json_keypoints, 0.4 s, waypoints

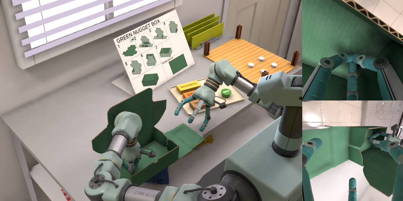R 511 -191 111, -6 77 -64, 46 59 67, 118, tips 0 -72 147, 56 32 146, -56 32 147. L 532 102 17, 1 0 -100, -86 52 0, 0, tips 0 8 145, 7 -3 146, -7 -5 146. Base. Camera -269 710 1164, 58 -52 -63, -66 -75 0
{"right": {"points": [517.3, -283.0, 187.5, 479.0, -231.3, 65.0, 542.1, -150.3, 157.1], "thumb": [0.0, -72.2, 146.9], "index": [55.9, 32.2, 146.5], "middle": [-55.6, 32.0, 146.7]}, "left": {"points": [531.7, 102.2, 136.7, 523.8, 107.4, 16.7, 541.0, 97.1, 16.8], "thumb": [0.0, 7.5, 144.7], "index": [6.7, -3.4, 145.7], "middle": [-6.7, -4.8, 145.7]}, "base": [0.0, 0.0, 0.000]}

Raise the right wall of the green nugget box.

{"right": {"points": [499.8, -294.2, 195.1, 485.8, -265.4, 65.6, 506.4, -174.7, 136.1], "thumb": [0.0, -57.5, 146.9], "index": [48.5, 28.2, 146.4], "middle": [-47.8, 27.4, 146.7]}, "left": {"points": [531.0, 103.2, 131.1, 522.9, 107.7, 11.0, 540.0, 97.4, 11.1], "thumb": [0.0, 6.9, 144.5], "index": [3.6, -4.0, 145.1], "middle": [-4.0, -3.7, 144.6]}, "base": [-0.4, 0.0, 0.000]}
